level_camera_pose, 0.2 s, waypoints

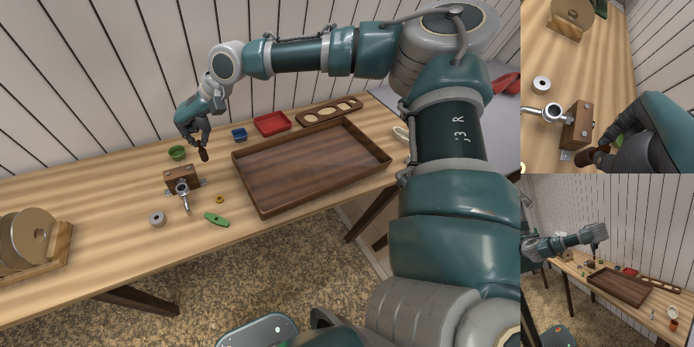R -161 388 402, 0 100 0, -100 0 -1, 0, tips 15 36 124, 16 55 126, 6 45 64, -10 42 58, -22 41 52. Base. Head -21 52. Camera 579, 0 79 61, 100 0 0
R460597351500600500400500499000t500500500i500500500m500500500r500500500l500500500 B500500500 E500500

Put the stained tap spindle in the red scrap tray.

R469600362501600500402500521000t500508498i501492498l501500500
